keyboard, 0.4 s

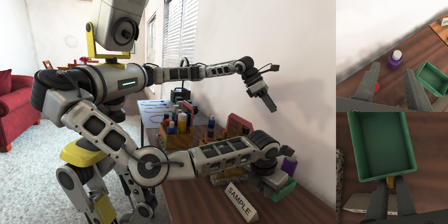R 327 392 408, 36 91 21, 49 1 -87, 13. L 432 176 622, 56 74 -36, -54 0 -84, 36. Base. Camera 473, 2 33 94, 100 -5 0

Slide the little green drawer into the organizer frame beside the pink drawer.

R> a44 r69 w18 e2 x6
